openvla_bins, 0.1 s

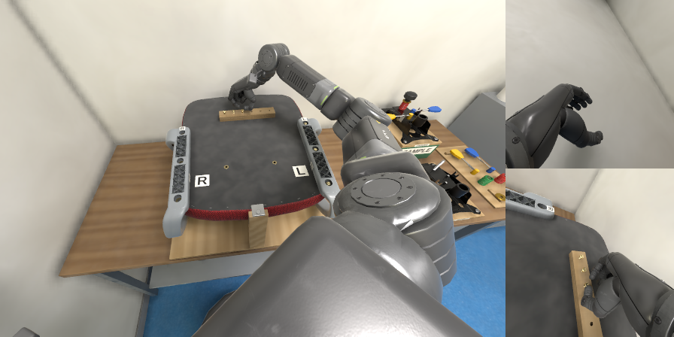R -39 -220 738, 0 64 77, -89 -36 30, 6, tips 18 32 106, 18 62 108, 6 43 74, -10 40 66, -21 39 59. L -514 176 315, -59 -40 70, 37 64 67, 60, tips 15 -9 124, 21 -84 125, 4 -84 125, -13 -85 121, -28 -87 109. Base. Head -43 50. Camera 709, 0 -64 -77

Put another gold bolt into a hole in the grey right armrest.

128 130 130 128 128 128 15 128 128 128 128 128 128 128 128 128 128 128 128 128 128 128 128 128 128 128 128 128 159 128 128 128 128 128 128 128 128 128 128 128 128 128 128 128 128 128 128 128 128
